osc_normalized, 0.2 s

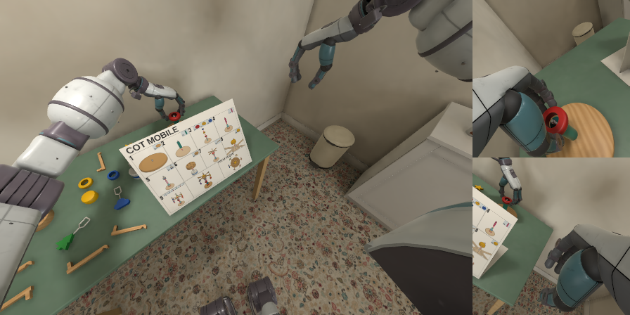R 618 -409 362, 0 0 -100, 92 39 0, 38, tips 21 29 153, 34 87 154, 9 87 154. L 902 51 132, 0 1 -100, -34 94 0, 49, tips 22 -23 153, 34 -94 155, 9 -91 154. Base. Head -20 54. Camera 215 -25 630, 55 -20 -81, -34 -94 0

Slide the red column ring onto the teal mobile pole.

[0.000, 0.000, 0.000, 0.000, 0.000, 0.000, 0.36, 0.000, 0.000, 0.000, 0.000, 0.000, 0.000, 0.000, 0.000, 0.000, 0.001, 0.000, -0.022, 0.000, 0.000, 0.000, 0.42, 0.000, 0.000, 0.000, 0.000, 0.000, 0.000, 0.000, 0.000, 0.000, 0.000, 0.000, 0.000, 0.000, 0.000]
